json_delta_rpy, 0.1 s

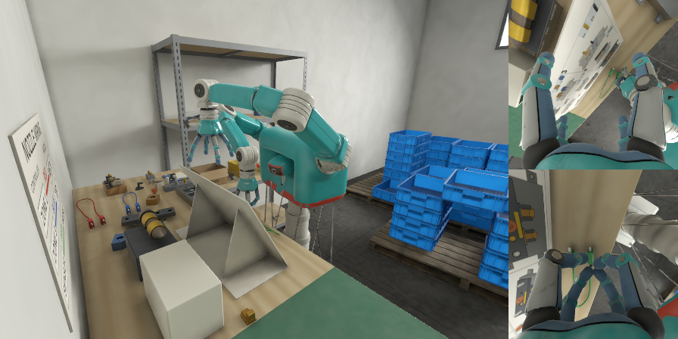R 316 88 65, 0 -1 -100, -94 35 0, 14, tips 0 -19 119, 9 0 116, 0 9 116, -9 0 116. L 466 129 302, 0 0 -100, 0 -100 0, 126, tips 0 73 123, 73 0 123, 0 -73 123, -73 0 123. Base. Camera 680 921 510, -41 -86 -30, -90 43 -1

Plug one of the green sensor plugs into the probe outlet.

{"right": {"position": {"x": 0.7, "y": 0.9, "z": 0.1}, "grip": 0.18, "thumb": {"thumb_x": 0.0, "thumb_y": -13.0, "thumb_z": 5.9}, "index": {"index_x": 21.9, "index_y": 0.0, "index_z": 9.9}, "middle": {"middle_x": 0.0, "middle_y": 21.8, "middle_z": 9.9}, "ring": {"ring_x": -22.0, "ring_y": 0.0, "ring_z": 9.9}}}
